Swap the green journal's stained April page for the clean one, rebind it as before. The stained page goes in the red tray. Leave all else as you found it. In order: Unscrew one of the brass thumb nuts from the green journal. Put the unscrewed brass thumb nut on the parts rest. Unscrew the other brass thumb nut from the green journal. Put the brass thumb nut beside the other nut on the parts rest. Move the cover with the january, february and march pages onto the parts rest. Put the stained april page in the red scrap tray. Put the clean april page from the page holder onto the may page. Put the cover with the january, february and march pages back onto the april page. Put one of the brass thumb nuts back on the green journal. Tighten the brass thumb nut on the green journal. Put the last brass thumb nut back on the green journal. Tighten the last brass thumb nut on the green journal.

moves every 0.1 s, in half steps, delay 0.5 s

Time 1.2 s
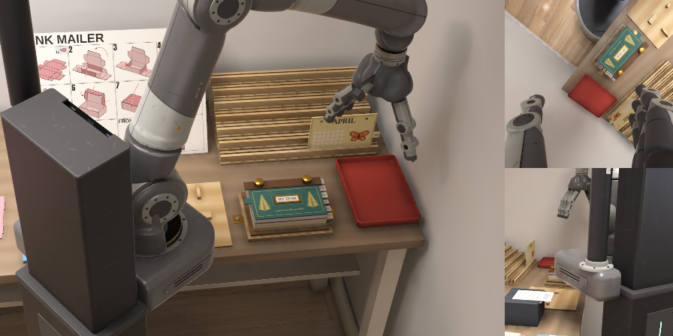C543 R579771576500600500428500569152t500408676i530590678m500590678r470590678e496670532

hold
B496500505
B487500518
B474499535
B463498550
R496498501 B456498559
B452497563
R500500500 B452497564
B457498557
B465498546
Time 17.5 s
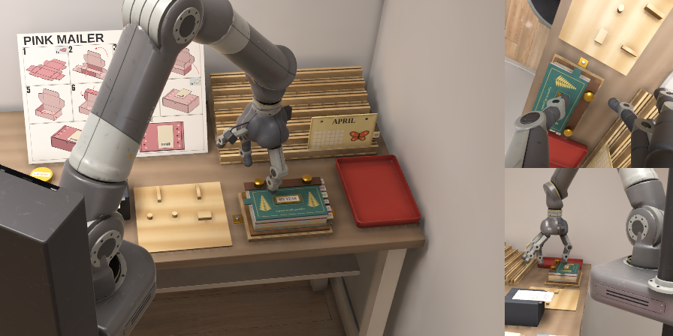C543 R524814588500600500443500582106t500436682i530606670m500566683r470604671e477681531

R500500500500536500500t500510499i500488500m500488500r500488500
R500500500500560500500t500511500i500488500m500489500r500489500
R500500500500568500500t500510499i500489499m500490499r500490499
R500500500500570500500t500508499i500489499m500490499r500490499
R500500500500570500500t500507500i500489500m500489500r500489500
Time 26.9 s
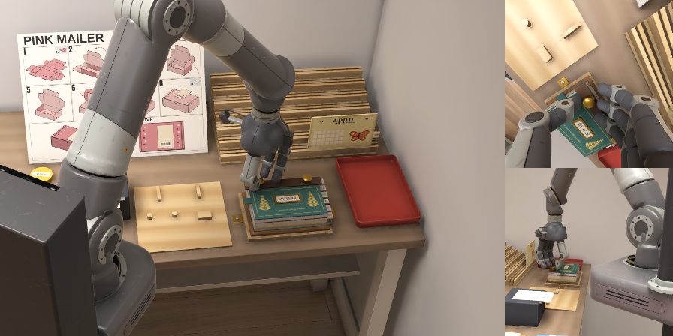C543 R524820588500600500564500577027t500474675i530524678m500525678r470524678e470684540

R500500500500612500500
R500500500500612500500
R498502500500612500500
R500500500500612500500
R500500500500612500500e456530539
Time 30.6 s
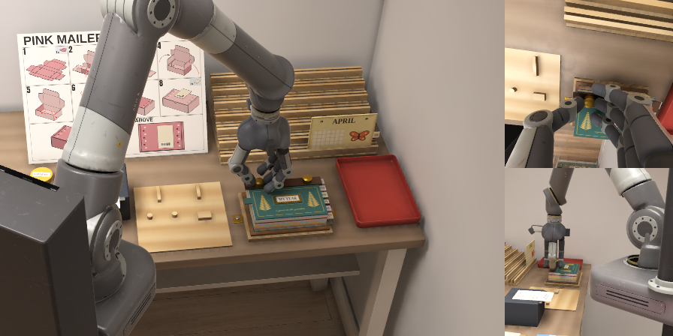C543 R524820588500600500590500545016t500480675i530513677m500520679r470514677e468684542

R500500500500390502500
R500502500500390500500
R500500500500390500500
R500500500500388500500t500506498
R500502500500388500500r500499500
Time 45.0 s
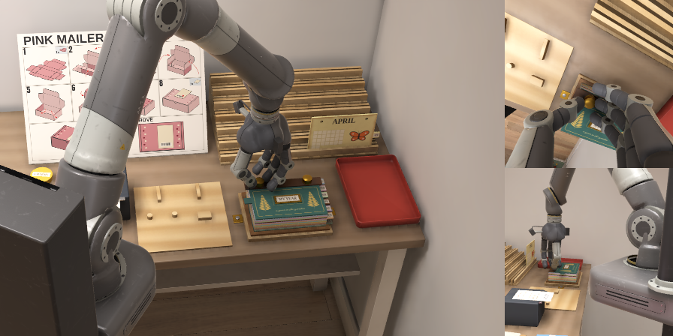C543 R524820588500600500571500570017t500480675i530514677m500521678r470513677e472683539

R500500502500390500500i500499500
R500500502500390502500
R500502502500390502500
R498502501500390500500
R498500500500388500500
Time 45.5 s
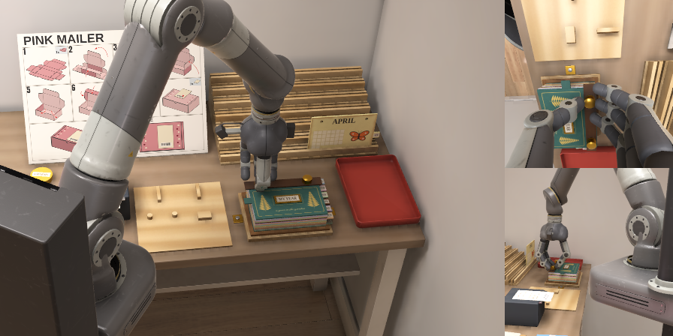C543 R524820588500600500472500596017t500480675i530515677m500521678r470513677e478683533

R498502500500388500500
R498502500500398500500
R498500500500438500500
R498502500500478502500
hold
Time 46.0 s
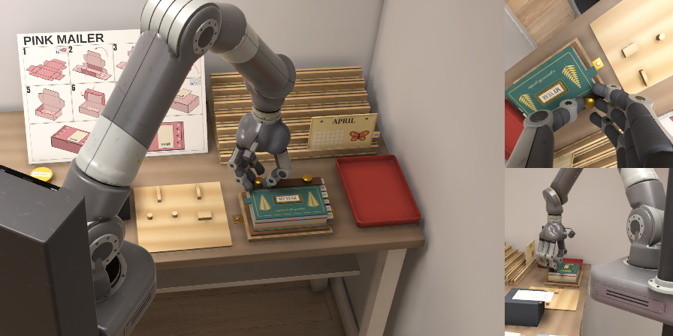C543 R524820588500600500402500522017t500480675i530514677m500521678r470513677e486683528

hold
R496500499500508500500t500504499m500496499
R498500500500514500500t500501500m500499500
R498502500500520500500t500499500i500501500m500501500r500501500
R499502498500532500500t500498500i500503500m500502500r500503500
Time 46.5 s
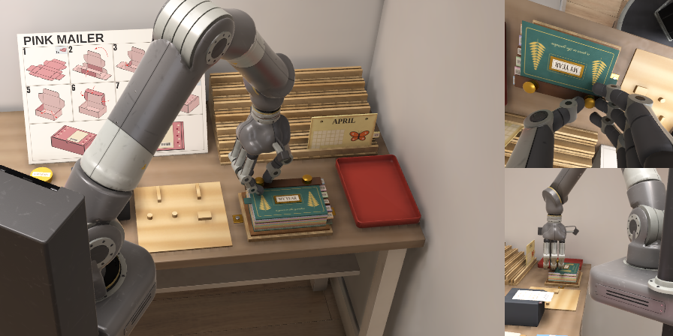C543 R525820588500600500408500462017t500480675i530514677m500521678r470513677e489684525

R499502498500564500500t500497500i500504500m500504500r500504500
R498500500500592500500t500496500i500505500m500505500r500505500
R500500500500606500500m500502500
R502500500500608500500t500497499m500499500
R502500500500608500500
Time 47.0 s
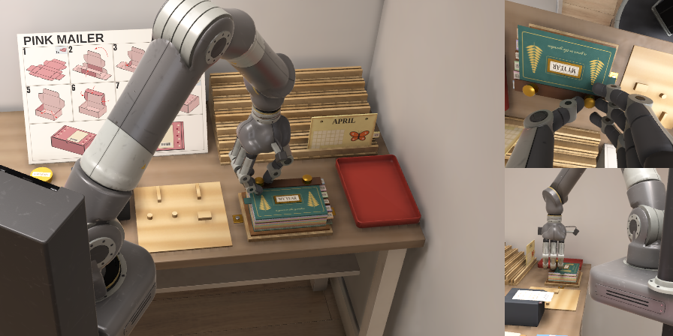C543 R524820588500600500404500473019t500479676i530514677m500522678r470513677e488684526

R500498502500608500500t500499500i500502501r500504501
R500498500500608500500i500503501r500505501
R500500500500610500500i500504501e469500526
R500500500500612500500m500501500
R500500500500612500500r500502500
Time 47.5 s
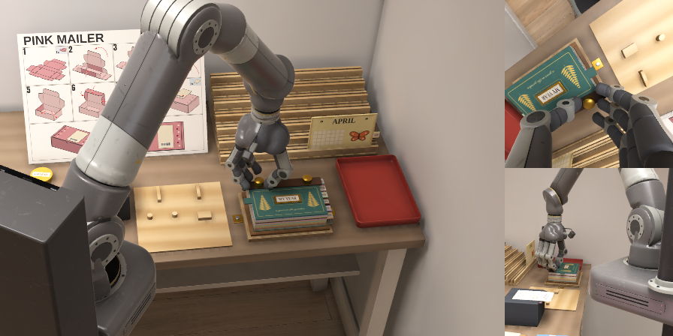C543 R524820588500600500420500560027t500474676i530520677m500525678r470519677e482683531

R500500498500614500500
R500500500500612500500
R498500501500612500500
R500500500500612500500
R500500498500612500500
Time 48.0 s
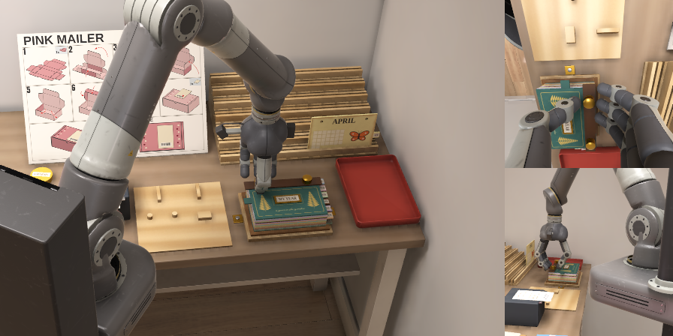C543 R524820588500600500514500599027t500474676i530523678m500524678r470523678e474683537

R500500500500612500500
R500500500500614500500
R500500500500612500500
R500500500500612500500
R500500500500612500500
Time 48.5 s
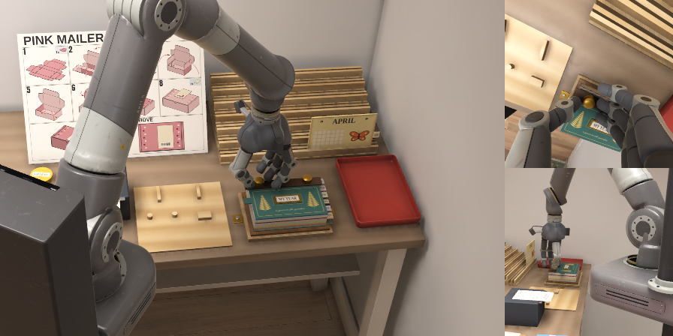C543 R524820588500600500594500534027t500474676i530524678m500525678r470524678e467684543

R500502500500612500500
R500502500498612500500e456528539
R498500500498614500500
R498500501500610500500
R500500500500576500500
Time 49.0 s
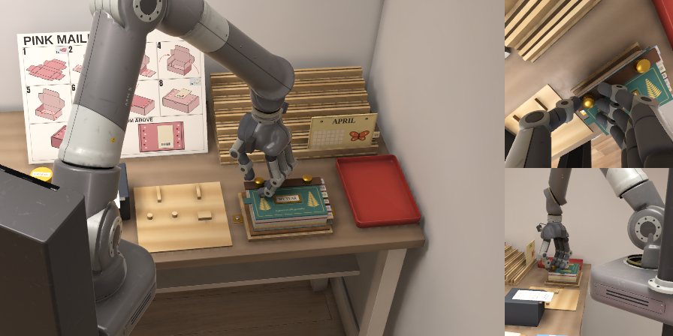C543 R524820588500600500573500432027t500474676i530524678m500525678r470524678e458688551

R502500500500532500500
hold
hold
Rt500505500i500496500m500495500r500496500
hold
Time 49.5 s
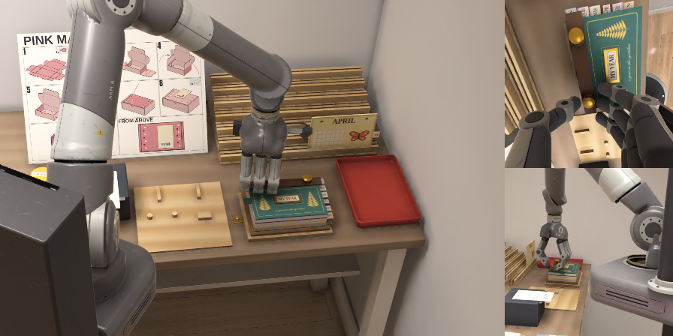C543 R524820588500600500477500403027t500474676i530524678m500525678r470524678e448695560

Ri500496500m500495500r500496500
Rt500504500i500496500m500495500r500495500
Rt500501500i500501500m500499500r500501500
Rt500504499i500499500m500498499r500499500
Rt500507497i500498499m500496498r500499499
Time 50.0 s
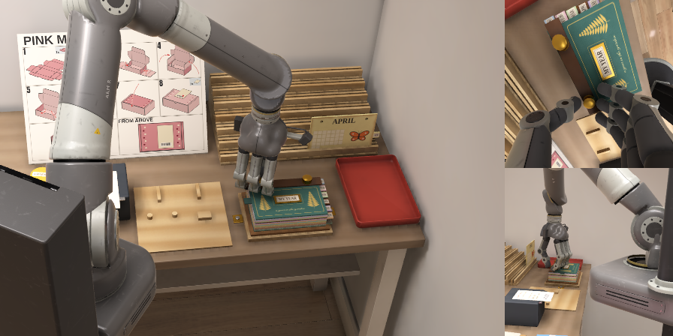C543 R524820588500600500471500404021t500477676i530521678m500522678r470522678e448696560

Rt500508497m500495498r500497499
R500500498500486500500t500508497i500496499m500494498r500496499
R500500498500440500500
R500500498500400500500
R500500498500386500500m500493498
R500500498500384500500
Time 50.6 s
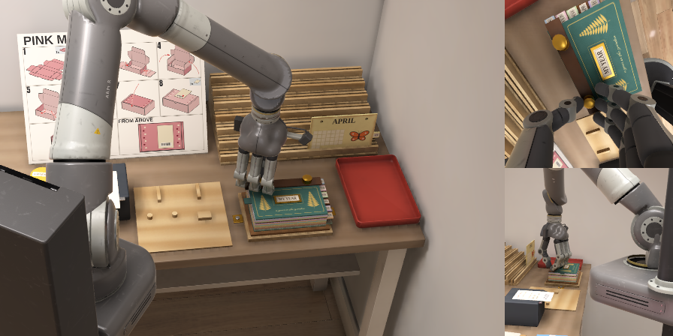C543 R524820589500600500471500404018t500480675i530518677m500521678r470519677e448695560

R500498498500384500500
R500500498500384500500
R502500499500384500500
R502500500500384500500
R502500500500382500500
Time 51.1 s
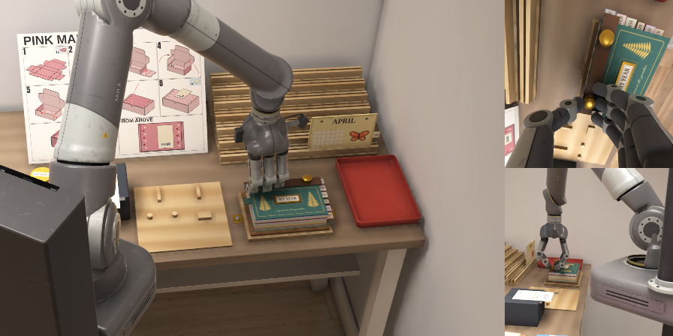C543 R524820588500600500554500416017t500480675i530515677m500520678r470516677e456689552

R502500500500384500500
R502500500500386500500
R502500500500390500500
R502500500500390502500
R502500500500390502500
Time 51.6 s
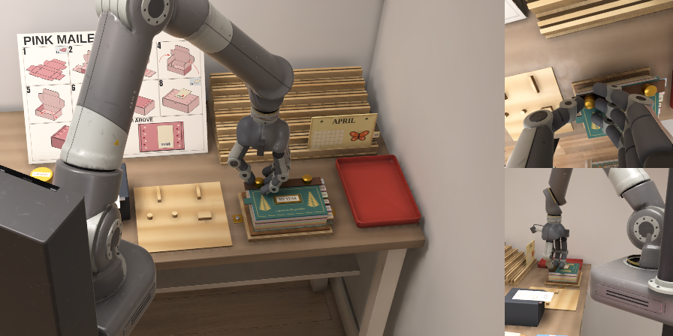C543 R524820588500600500599500513017t500480675i530515677m500520678r470516677e466685544

R502500500500390500500
R500500502500388500500
R500500502500390500500
R500500500500390500500
R500500500500388502500
